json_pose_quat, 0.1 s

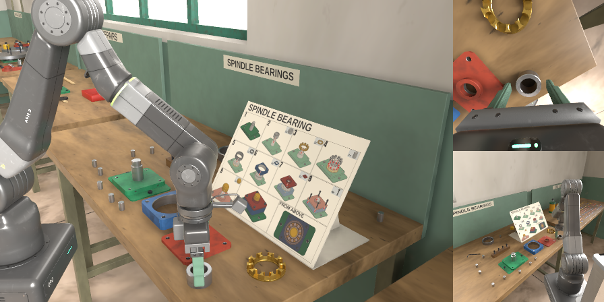R 525 -151 35, 0 0 -100, 8 -100 0, 74. Base. Camera 587 -873 576, 0 93 -37, 100 -1 -2
{"arm": {"position": [0.525, -0.151, 0.035], "rotation": [0.000, 0.999, 0.041, 0.002], "gripper": 0.074}, "base": [0.000, 0.000, 0.000]}

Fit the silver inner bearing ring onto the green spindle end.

{"arm": {"position": [0.525, -0.151, 0.021]}}
